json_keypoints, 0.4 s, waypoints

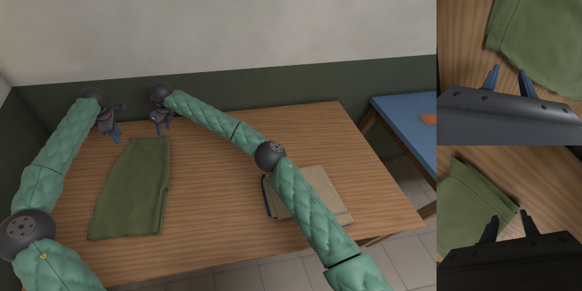R 998 130 73, -5 13 -99, 57 -81 -14, 46. L 992 328 103, -11 -13 -98, -99 13 10, 40. Base. Camera 232 161 913, 56 -23 -79, -34 -94 3
{"right": {"points": [1004.1, 113.4, 192.1, 978.6, 156.2, 78.0, 1016.4, 102.9, 68.7]}, "left": {"points": [1005.2, 344.1, 221.0, 962.1, 332.2, 105.7, 1021.4, 324.5, 100.0]}, "base": [0.0, 0.0, 0.000]}

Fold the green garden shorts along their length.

{"right": {"points": [1006.2, 115.8, 184.8, 967.7, 147.1, 70.7, 1024.8, 115.3, 61.8]}, "left": {"points": [1034.8, 309.2, 197.6, 990.8, 302.2, 82.2, 1049.5, 290.9, 76.1]}, "base": [0.0, -0.1, 0.000]}
